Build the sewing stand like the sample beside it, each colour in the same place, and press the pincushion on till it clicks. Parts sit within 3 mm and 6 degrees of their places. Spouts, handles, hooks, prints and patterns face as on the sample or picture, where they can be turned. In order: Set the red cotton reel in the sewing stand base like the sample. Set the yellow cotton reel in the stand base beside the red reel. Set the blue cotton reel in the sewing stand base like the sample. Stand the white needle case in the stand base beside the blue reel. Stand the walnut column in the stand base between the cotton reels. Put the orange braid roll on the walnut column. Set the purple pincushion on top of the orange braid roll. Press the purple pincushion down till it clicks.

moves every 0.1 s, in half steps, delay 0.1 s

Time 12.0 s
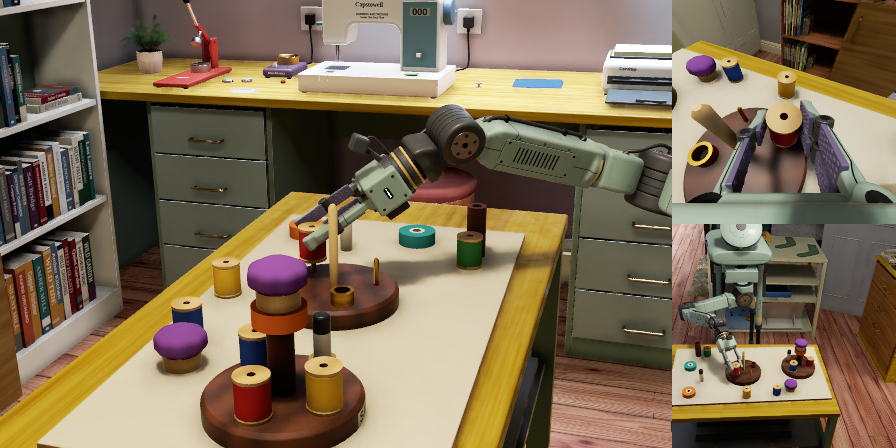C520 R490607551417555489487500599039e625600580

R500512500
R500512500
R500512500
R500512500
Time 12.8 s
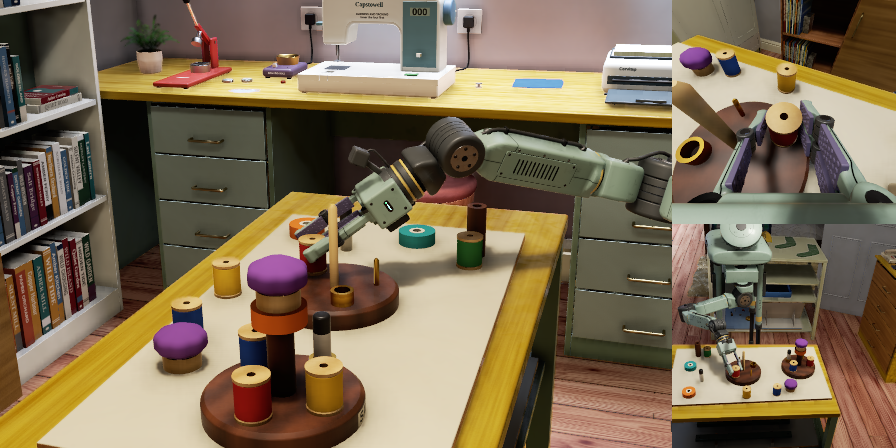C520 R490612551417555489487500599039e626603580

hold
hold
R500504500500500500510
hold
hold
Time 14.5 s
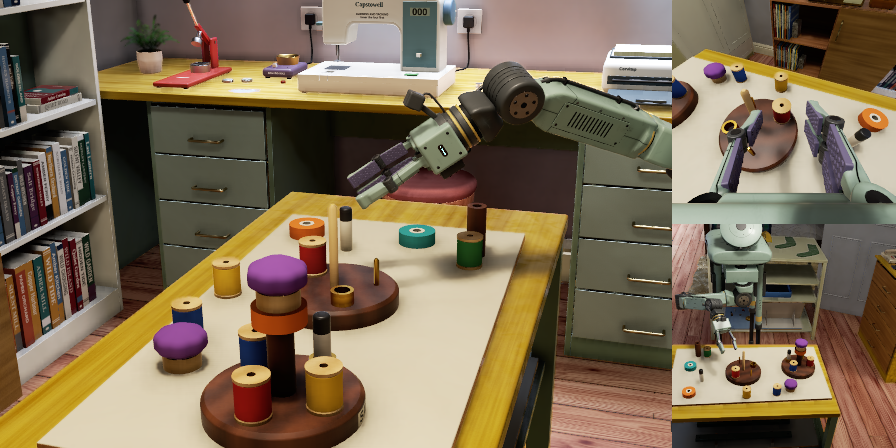C520 R508588553416555499499500600057e638585580

R431454479500538500500
R426472479500538500500
R424486479500538500500e399432466
R426498479500538500500
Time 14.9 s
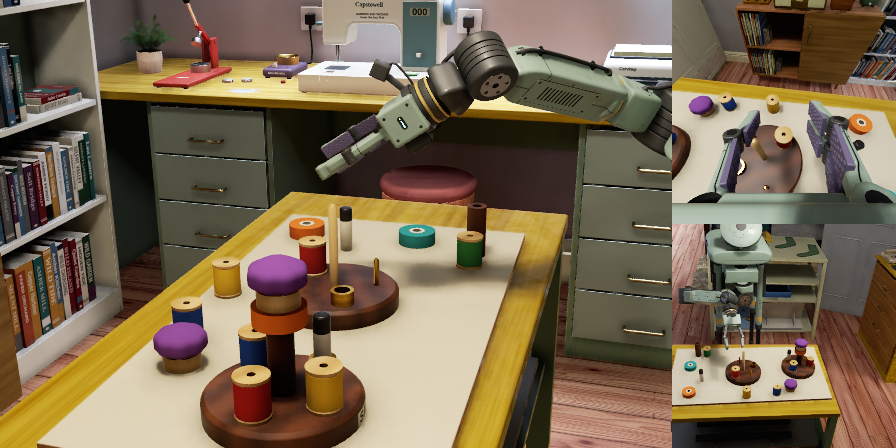C520 R494579548419555521525501597061e618570575

R429510480503538501500
R431524481503538501500
R436540481500540500500
R440552481500538500500
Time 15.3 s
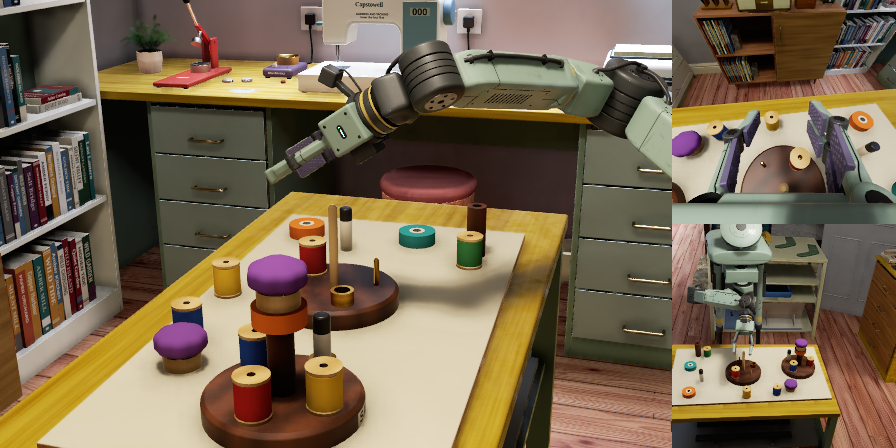C520 R479582544428555542551500586061e596563565

R450562484500536500500
R458568487502534499500
R466568492502530499500
R474564494500524500500
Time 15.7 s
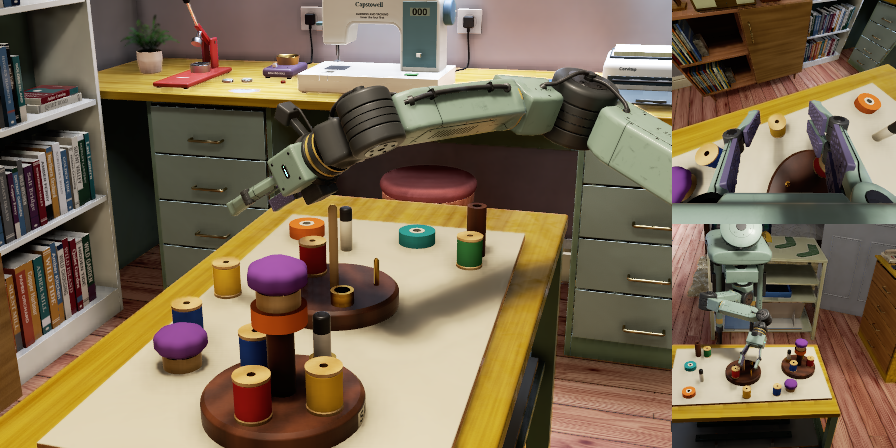C520 R469594541441555559571500571061e579567555

R479558496500518500500e457522468
R481546497500512500500
R487536499500508500500
R492526501500504500500
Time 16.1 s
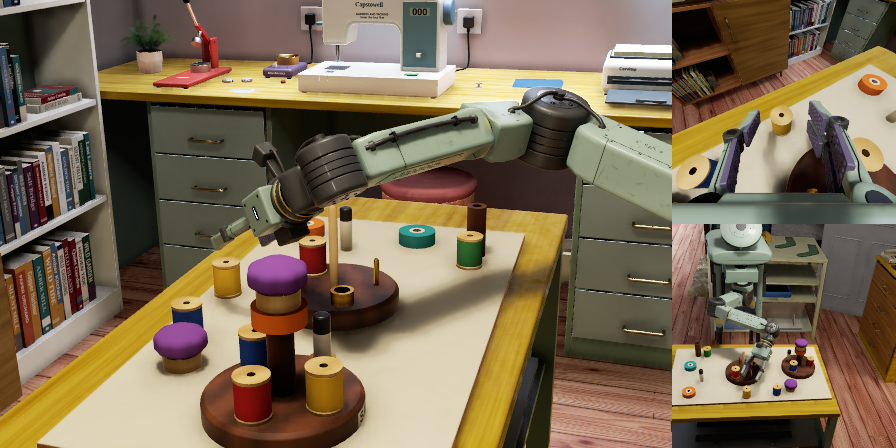C520 R465605540449555566579500561061e572572549

R493516505
R495510504
R497506503500500500500
hold
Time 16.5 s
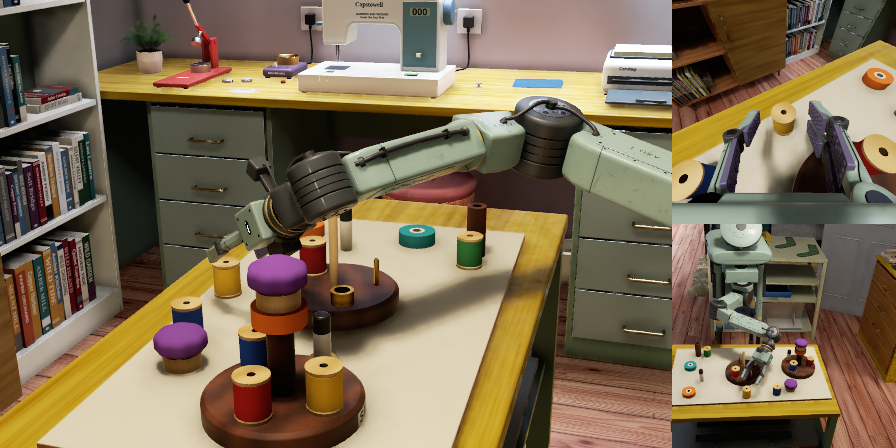C520 R464609541450555567580500560061e571573549

hold
R500502500
R494514507
R489528515
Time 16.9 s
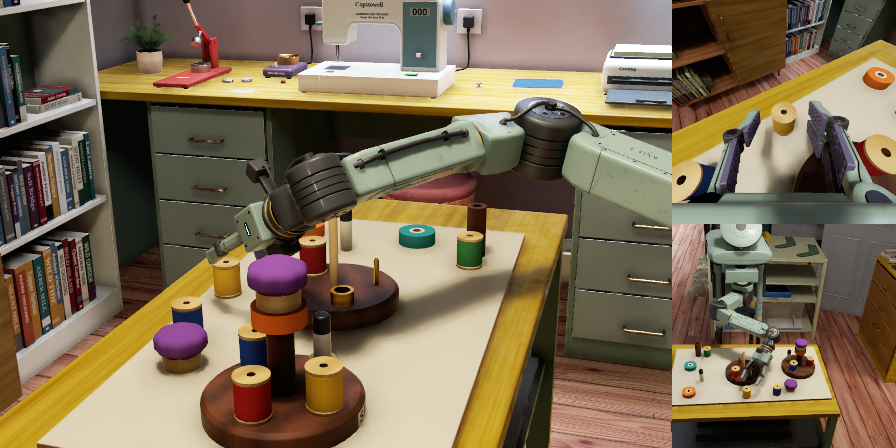C520 R463610542450555567580500560061e571574549

R485540521
R483542522501500502500
R484532520
R488520518
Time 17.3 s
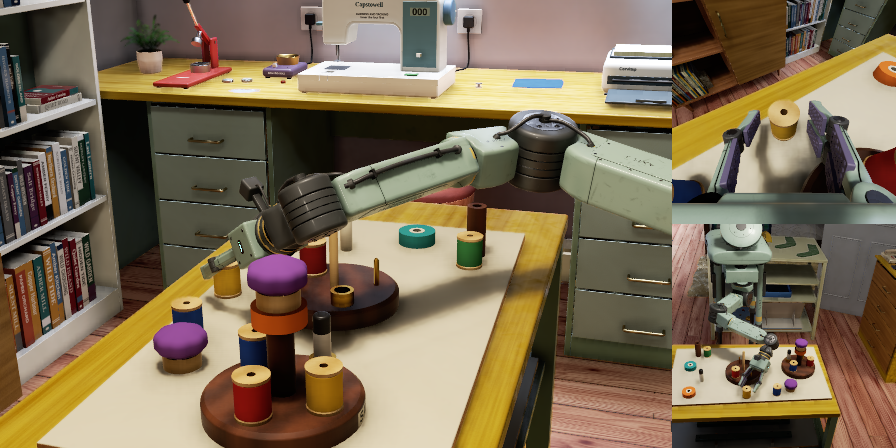C520 R460618546449554567580500560061e570579549

R492510512
R495506509
hold
hold
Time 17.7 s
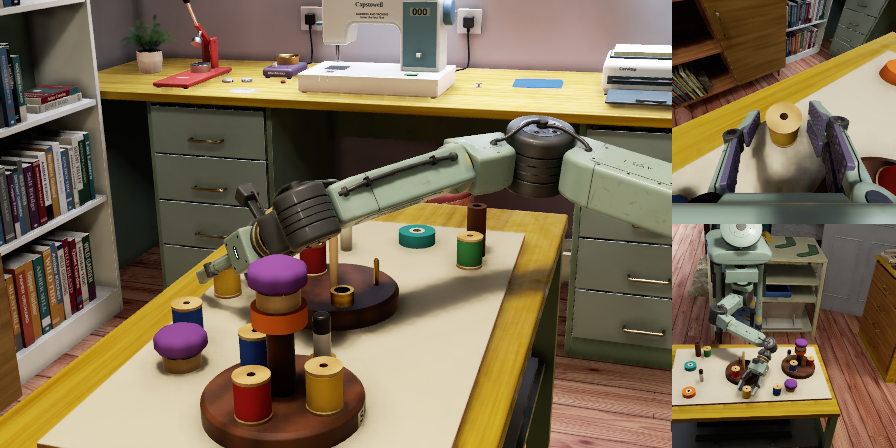C520 R459619548449554567580500560061e569580549

R500500500500500500476
hold
hold
hold
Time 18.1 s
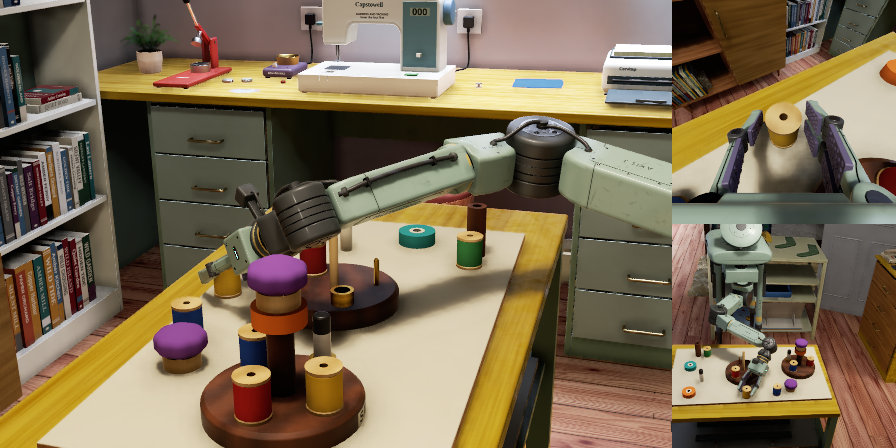C520 R458619548449554567580500560046e569580549

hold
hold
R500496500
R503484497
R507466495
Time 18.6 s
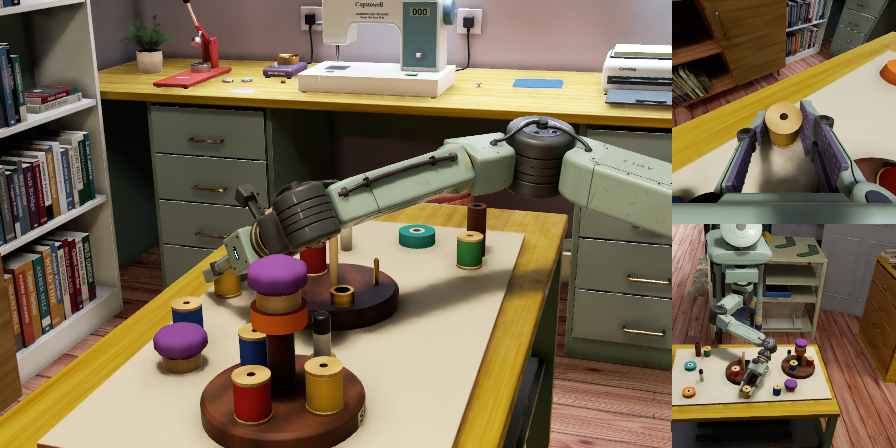C520 R459619548449554567580500560039e569579549

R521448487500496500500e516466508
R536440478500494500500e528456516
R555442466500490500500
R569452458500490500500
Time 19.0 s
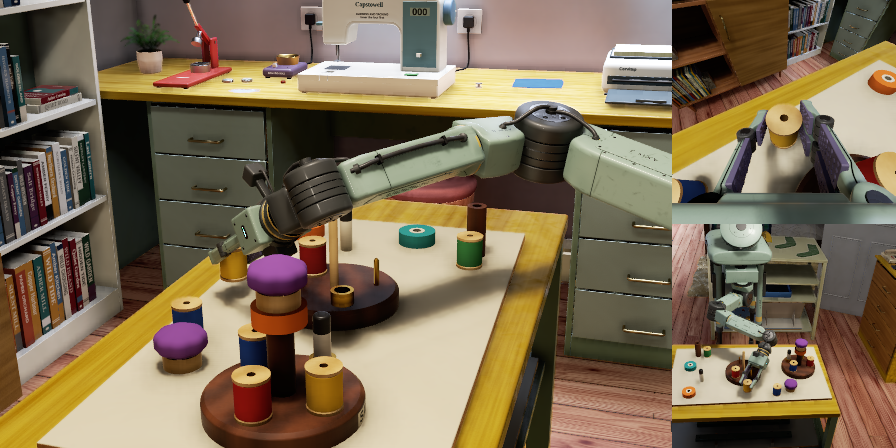C520 R464608544447554565578500563039e575572553

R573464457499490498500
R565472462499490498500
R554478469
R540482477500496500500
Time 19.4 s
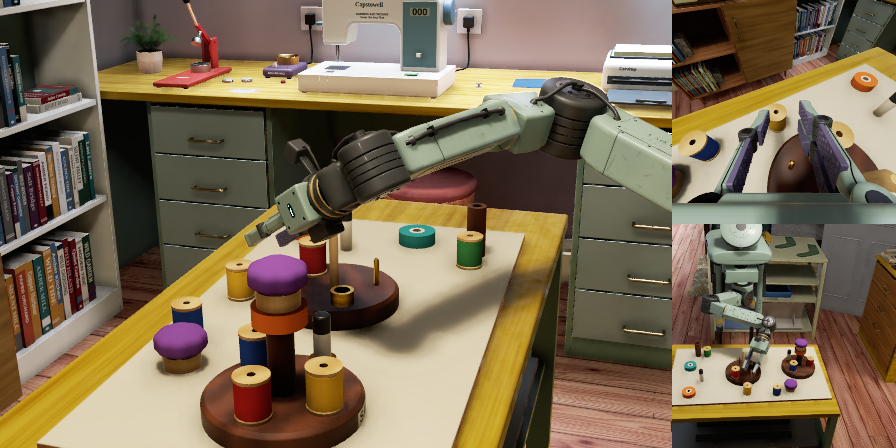C520 R478601536442554561573500569037e583567558

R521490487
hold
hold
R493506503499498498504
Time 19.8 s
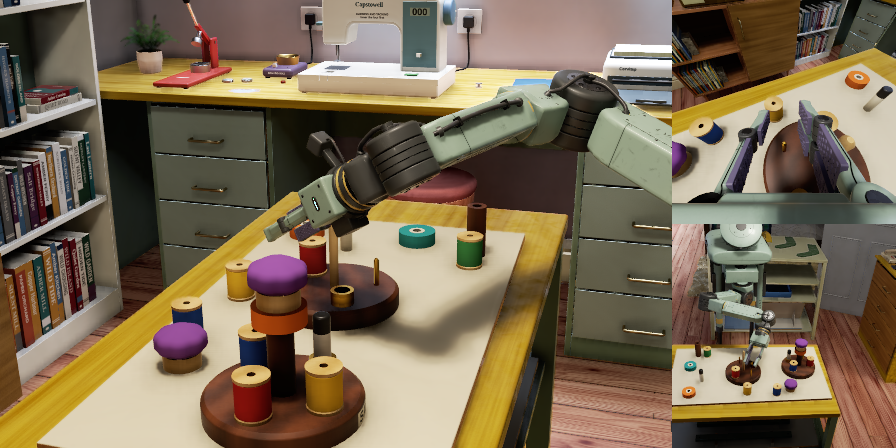C520 R482599534442554560572500570037e584566559

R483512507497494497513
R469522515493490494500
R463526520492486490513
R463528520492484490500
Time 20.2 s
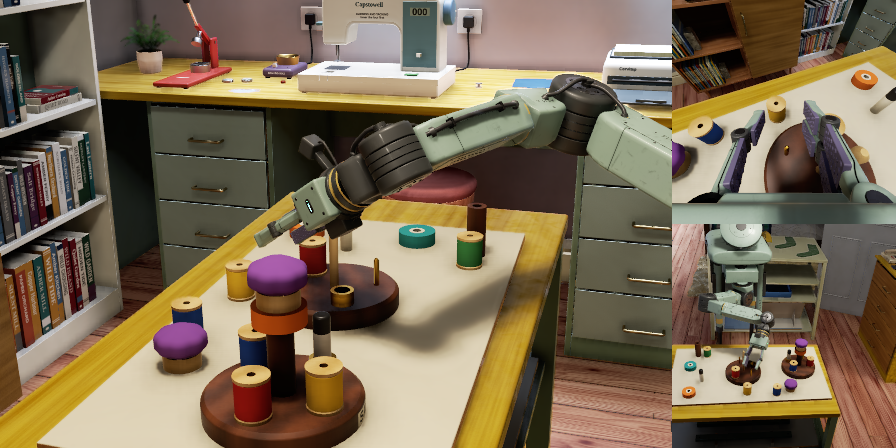C520 R478602536440558556568500573051e584569560

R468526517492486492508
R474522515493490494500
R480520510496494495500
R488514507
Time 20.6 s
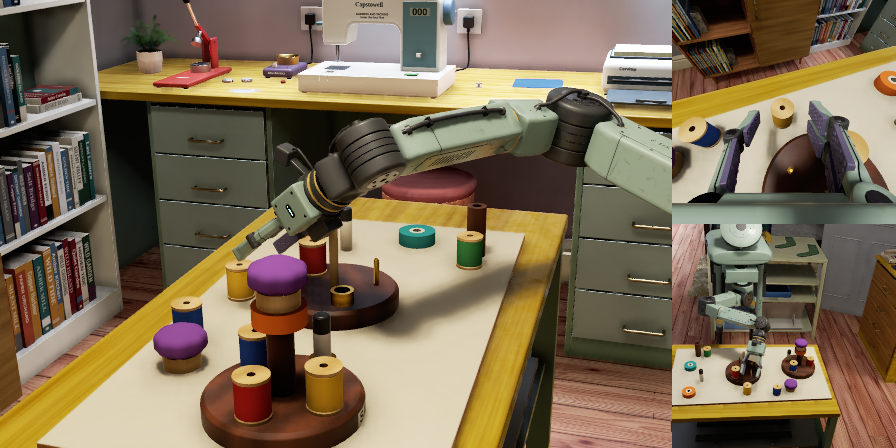C520 R471607540440564547562500579061e583573561

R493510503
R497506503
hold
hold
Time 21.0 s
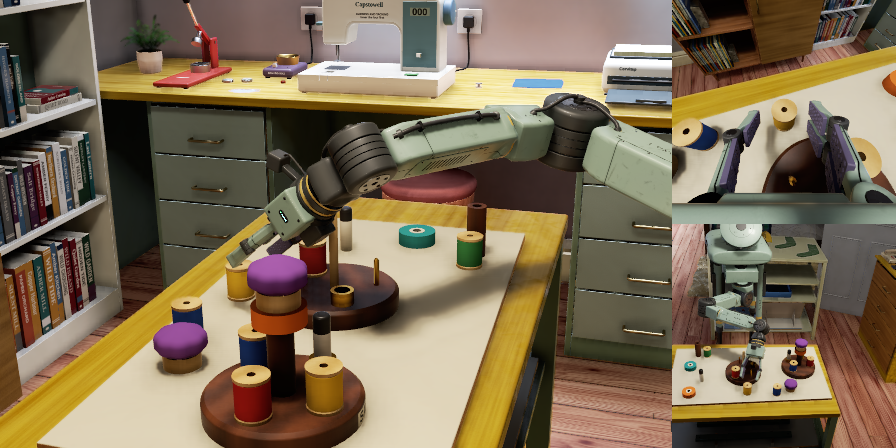C520 R470609540440565547561500579061e583574561

hold
R493514505
R485528511
R480538515
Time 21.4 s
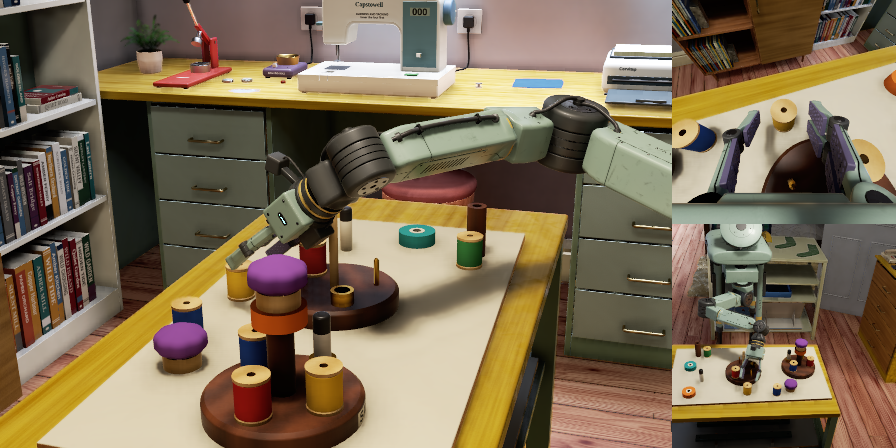C520 R469612542440565547561500579061e582576560

R480538515
R482532514e492512497
R486522512
R489510509
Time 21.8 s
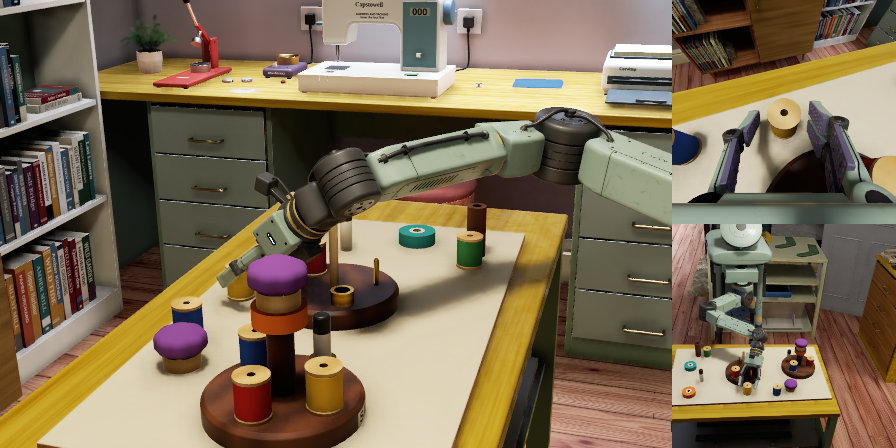C520 R465618544440565547561500579061e581579560

R493506505
R496502502
hold
R500500500501500502474
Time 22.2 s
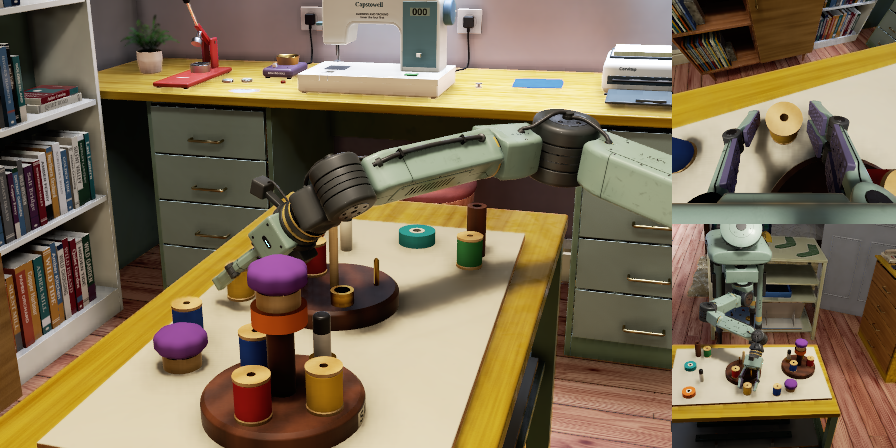C520 R464619545440565547561500579061e580580560

hold
R500500500500500500500
hold
hold
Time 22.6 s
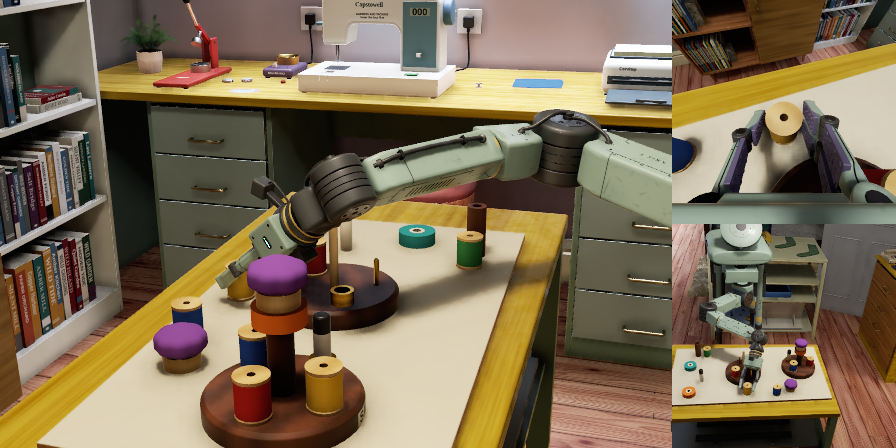C520 R464619545439564547561500579039e580580560

hold
R500498500
R504486498
R507472495
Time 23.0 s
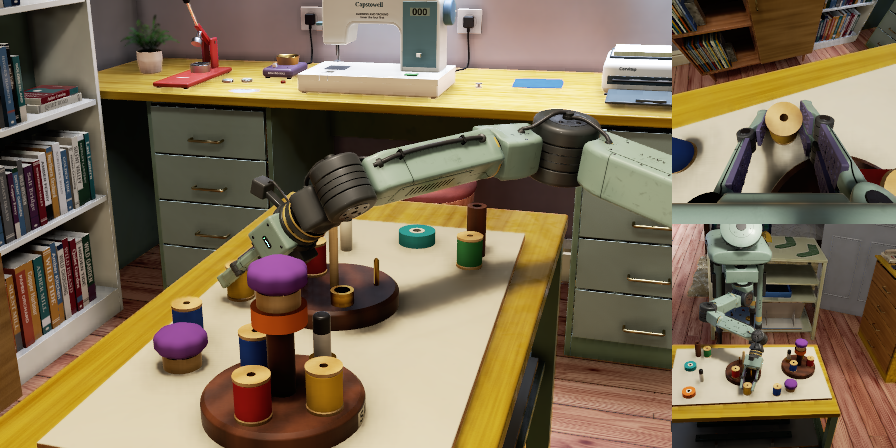C520 R464618545439564547561500579039e581579560

R521460487500504500500
R536456477500508500500
R552450468500510500500
R557448465500512500500
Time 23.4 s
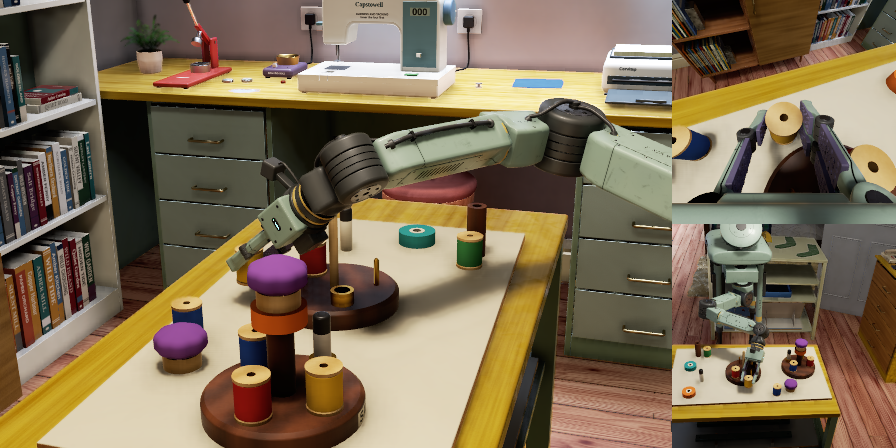C520 R471609541441564549564500576039e583574560

R553452467499514498500e508460492
R546460470499512498500
R538468476500508500500
R532476483500506500500
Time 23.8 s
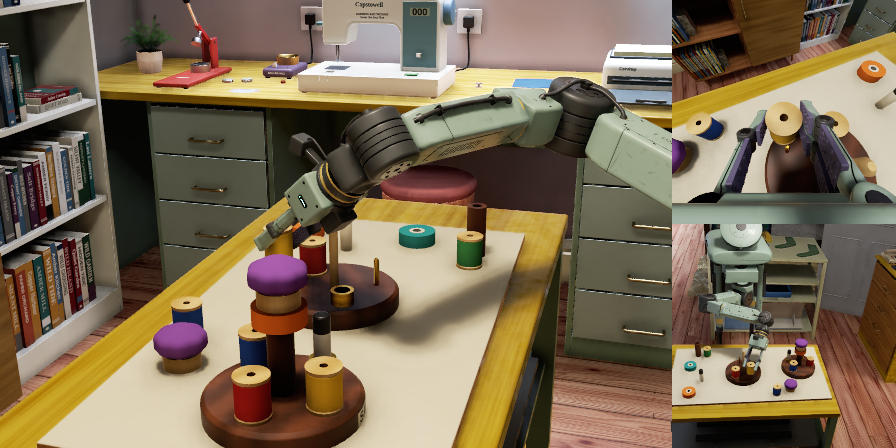C520 R481600534445564554570501571039e584567559

R522486486
R513500490
R505508496
R500510500
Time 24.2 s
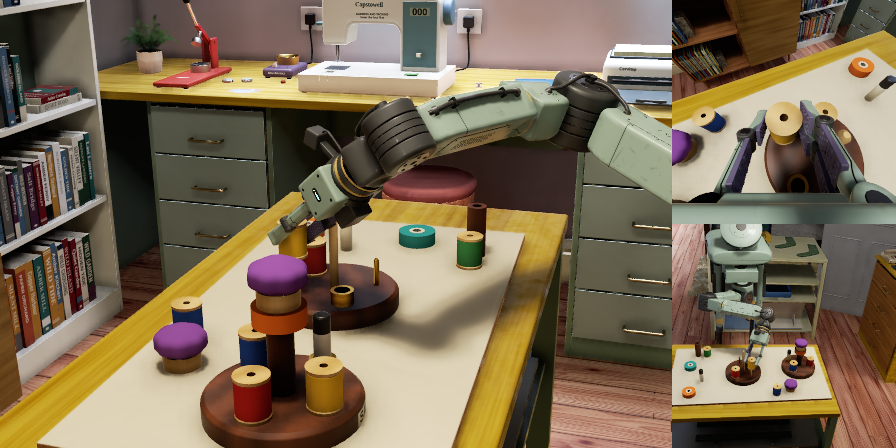C520 R484599532446564554571501570039e585567559

R500506500
hold
hold
hold
R500504500
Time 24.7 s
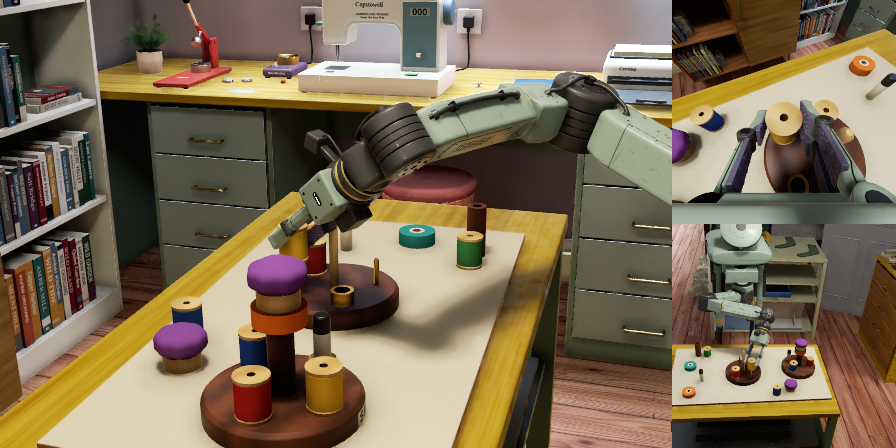C520 R484600532446564554571501570039e585567559

R498508501
R499512503
R501512502
R500512500
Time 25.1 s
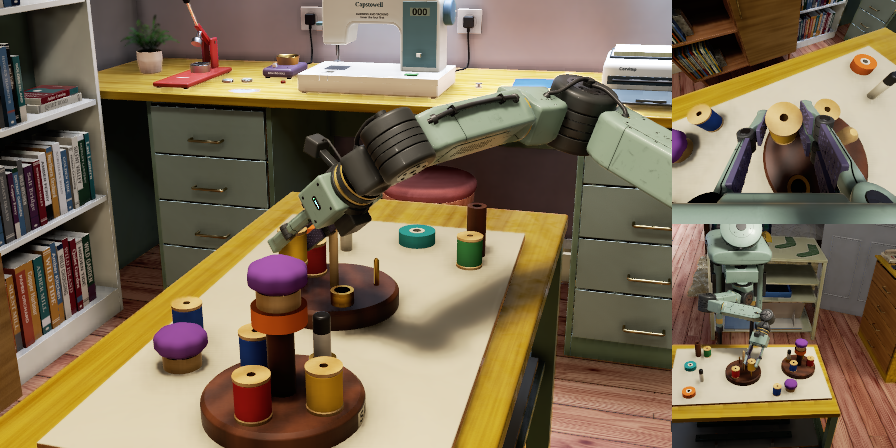C520 R484602533446564554571501570039e585568560

R500512500
R500512500
R500512500
R500512500
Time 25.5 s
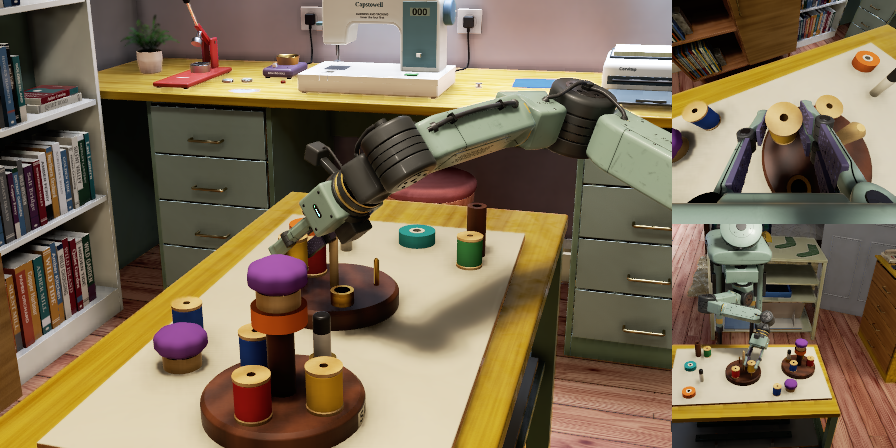C520 R484605533446564554571501570039e584569560

R500512500
R500512500
R500512500
R500512500
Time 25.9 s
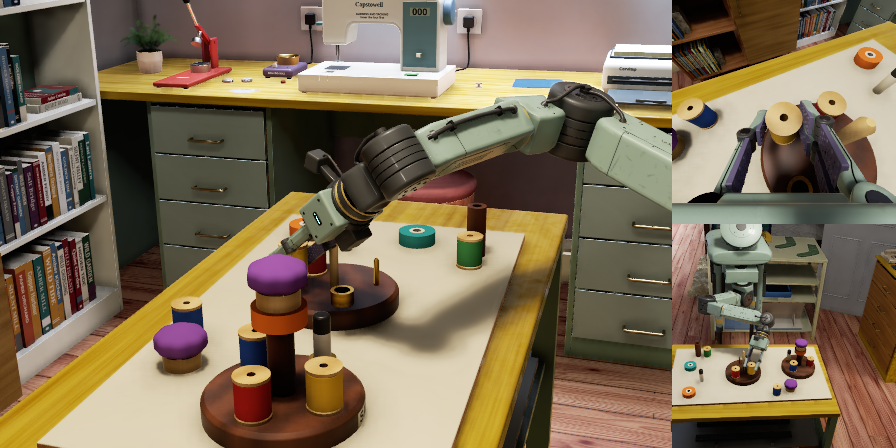C520 R484607533446564554571501570039e584571560

R500510500
R500510500
R499512498
R499512498
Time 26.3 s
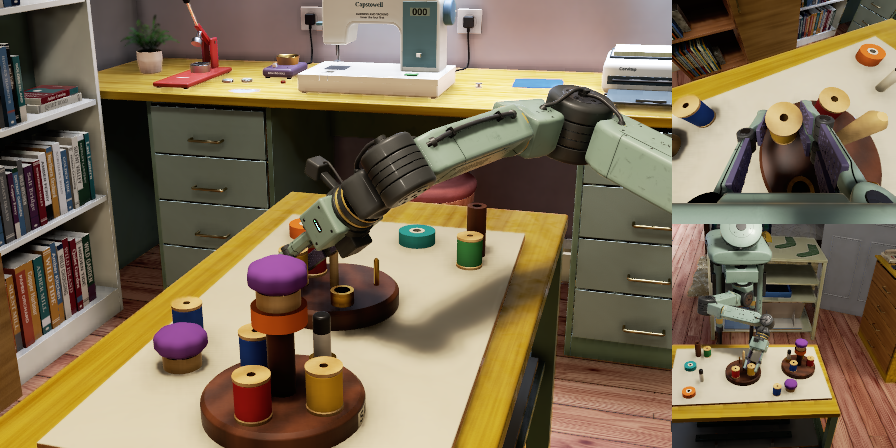C520 R484610533446564554571501570039e584572560

R500512500
R500512500
R500510500
R500508500
